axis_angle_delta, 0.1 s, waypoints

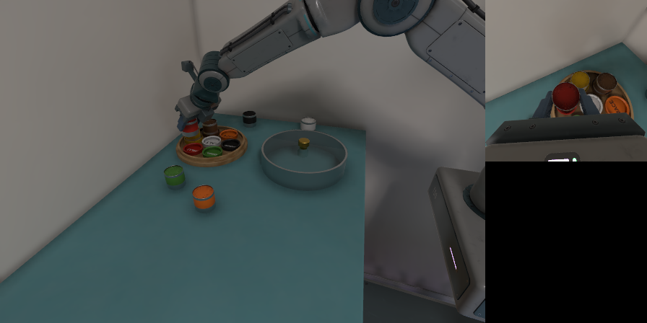R 830 -23 967, 61 -25 -76, -37 -93 1, 49. Base. Camera 401 565 1294, 34 -76 -55, -92 -38 -5

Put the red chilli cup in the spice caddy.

position: 0.0 0.4 -5.2; rotation: -0.07 -0.21 0.98 0.1; gripper: 3.9
base: 0.0 0.0 0.0
